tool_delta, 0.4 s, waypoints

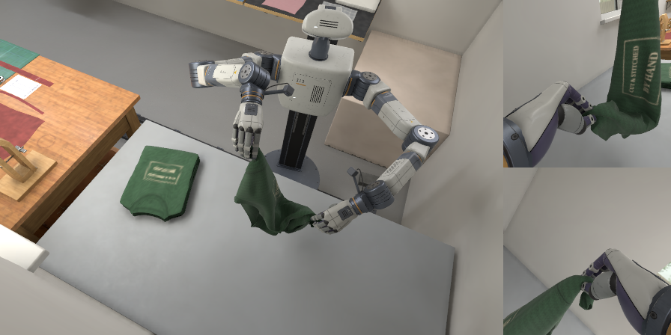R 29 713 507, -5 83 -56, -8 -56 -83, 1, tips 14 36 125, 21 52 126, 3 53 127, -13 48 122, -28 49 109. L 256 980 427, -44 88 15, 73 26 63, 1, tips 17 -34 124, 22 -51 126, 2 -49 127, -12 -47 122, -28 -49 109. Base. Camera 1299, 3 84 54, 100 -4 0

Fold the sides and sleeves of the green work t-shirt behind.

R506509494498499499499t507543476i497475487m502486492r500499500l500500500 L505496511499503502499t504458478i496525487m503514492r500499500l500499500 B500500500
